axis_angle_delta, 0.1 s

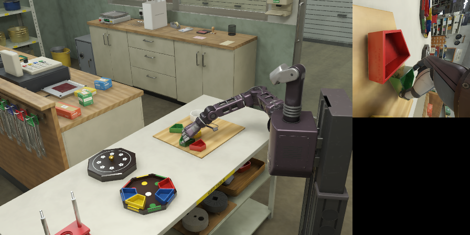R 529 -356 42, 56 -32 -77, 45 89 -4, 36, tips 13 6 105, 13 72 106, 5 36 60, -8 34 53, -18 33 48. Base. Camera 220 1241 1013, 19 -87 -46, -98 -19 -5

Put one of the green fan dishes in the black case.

position: 0.1 0.1 1.9; rotation: 0.17 -0.97 -0.20 0.1; gripper: 2.1; thumb: 0.1 1.9 -0.2; index: 0.1 -1.8 -0.2; middle: 0.0 0.0 -0.3; ring: 0.0 0.0 -0.2; little: 0.1 0.0 -0.2
